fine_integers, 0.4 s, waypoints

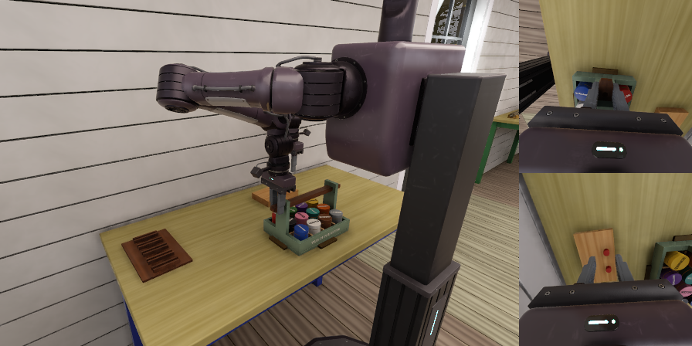R 525 -135 137, 0 0 -100, -100 -1 0, 36. L 275 144 137, 0 0 -100, 100 1 0, 23. Base. Camera -340 669 575, 75 -55 -37, -60 -80 0
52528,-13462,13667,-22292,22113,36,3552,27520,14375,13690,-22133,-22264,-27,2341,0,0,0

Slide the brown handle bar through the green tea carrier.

52499,-11699,6974,-22276,22099,30,3552,27509,14333,13581,-22178,-22281,49,0,-8,2,-1
